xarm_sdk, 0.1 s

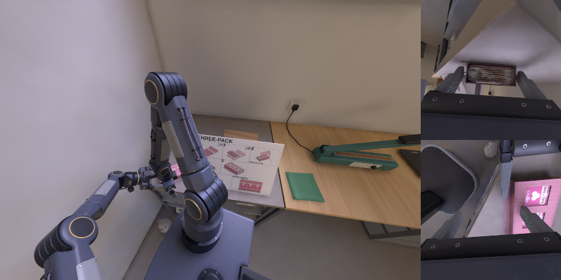R 291 -269 47, 1 -1 -100, 71 -71 1, 110. L 378 -302 20, -58 -58 -57, 71 -70 0, 100. Base. Head -70 51. Camera -1 -73 777, 22 -59 -77, -94 -35 0
right.set_servo_cartesian([291.5, -269.4, 46.9, 179.3, 0.1, 44.9])
right.set_gripper_position(850)
left.set_servo_cartesian([378.0, -302.3, 20.4, -179.9, 55.1, 45.2])
left.set_gripper_position(771)
base.move(0.0, 0.0, 0.0)
head.move(-69.6, 50.6)

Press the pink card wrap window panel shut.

right.set_servo_cartesian([290.3, -269.4, 56.1, 180.0, 0.1, 45.0])
left.set_servo_cartesian([381.9, -299.2, 34.3, -179.9, 55.1, 45.2])
head.move(-69.4, 50.6)
